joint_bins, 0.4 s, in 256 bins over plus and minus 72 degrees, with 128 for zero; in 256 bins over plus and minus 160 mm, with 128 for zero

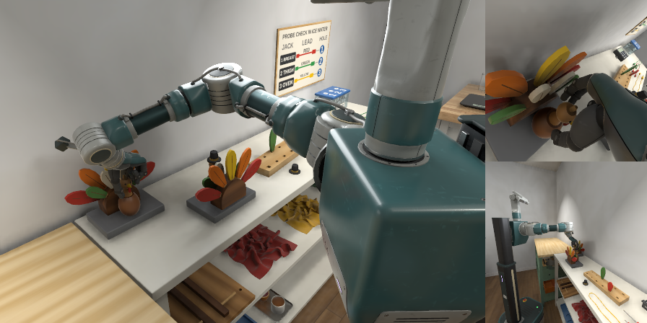R joints 98 56 -112 87 65 -104 135, 537 -423 114, 1 -8 -100, -25 -97 8, 50, tips 15 14 124, 24 79 125, 6 79 125, -10 40 66, -22 39 60. Torso joints 711. Base. Camera 244 363 619, -2 -88 -48, -100 2 0

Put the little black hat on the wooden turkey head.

134 132 131 132 129 120 124 132 128 128 128 128 128 128 128 128 128 128 128 128 128 128 128 128 128 128 128
